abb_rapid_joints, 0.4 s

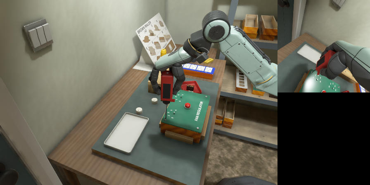R joints -77 12 120 -7 -95 16, 201 515 240, -6 4 -100, 51 86 1, 34, tips 10 28 147, 32 78 149, 11 83 149, -14 52 67. Torso joints 743. Base. Camera -341 648 649, 80 -5 -60, -10 -99 -6
MoveAbsJ [-77.1,12.0,119.8,-7.4,-94.9,15.7], vmax, fine, tool0;
g_MoveTo 33.6;
Set_thumb [10.4,27.9,147.1];
Set_index [32.1,77.8,149.4];
Set_middle [11.1,83.3,148.9];
Set_ring [-13.5,51.6,67.4];
Set_torso [742.5];
Set_base [0.0,0.0,0.0];

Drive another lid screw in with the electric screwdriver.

MoveAbsJ [-77.1,11.4,118.7,-7.3,-93.8,15.9], vmax, fine, tool0;
g_MoveTo 18.5;
Set_thumb [25.1,83.0,121.9];
Set_index [26.7,51.9,139.3];
Set_middle [7.0,56.2,137.2];
Set_ring [-13.4,50.9,67.8];
Set_base [0.2,0.0,0.0];
